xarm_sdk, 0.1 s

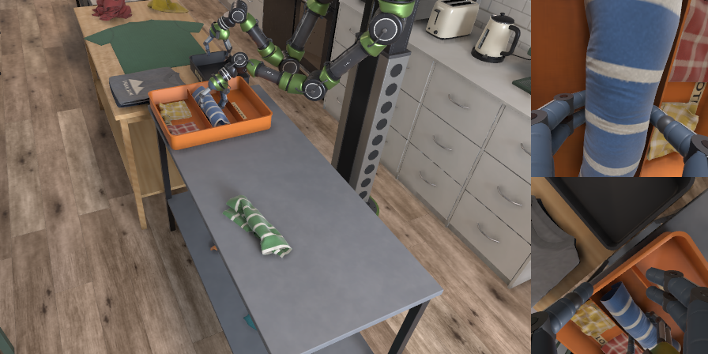R 515 -377 192, 11 -8 -99, -81 57 -14, 59, tips 0 -38 145, 12 38 147, -12 38 146. L 622 -186 51, 36 2 -93, 93 4 36, 61, tips 0 38 145, 12 -39 147, -12 -41 147. Base. Camera 1169 1389 1083, -36 -67 -65, -90 43 5
right.set_servo_cartesian([514.8, -377.3, 191.8, -172.1, -0.1, -125.4])
right.set_gripper_position(397)
right.move_thumb(0.0, -38.4, 145.4)
right.move_index(11.5, 37.7, 146.6)
right.move_middle(-11.5, 37.6, 146.5)
left.set_servo_cartesian([621.9, -186.0, 50.9, 158.6, 0.0, 92.6])
left.set_gripper_position(410)
left.move_thumb(0.0, 37.6, 144.8)
left.move_index(11.5, -39.4, 146.7)
left.move_middle(-11.5, -41.1, 146.7)
base.move(0.0, 0.0, 0.0)

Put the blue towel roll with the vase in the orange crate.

right.set_servo_cartesian([514.7, -377.2, 191.9, -172.0, -0.1, -125.4])
right.set_gripper_position(400)
right.move_thumb(0.0, -38.7, 145.4)
right.move_index(11.5, 38.2, 146.6)
right.move_middle(-11.5, 38.1, 146.5)
left.set_servo_cartesian([616.4, -185.9, 44.7, 161.2, -0.2, 92.5])
left.set_gripper_position(309)
left.move_thumb(0.0, 12.7, 138.1)
left.move_index(11.5, -18.2, 142.8)
left.move_middle(-11.5, -20.0, 142.7)
